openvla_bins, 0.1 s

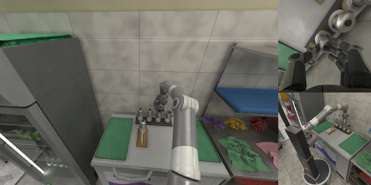R 213 168 1053, -3 80 60, -51 -53 68, 29, tips 0 -26 176, 30 24 178, 0 26 178, -30 24 178. Base. Camera 901, 0 -84 -54

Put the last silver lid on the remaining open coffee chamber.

121 125 122 128 128 128 47 128 128 128 128 128 128 128 128 128 128 128 128 128 128 128
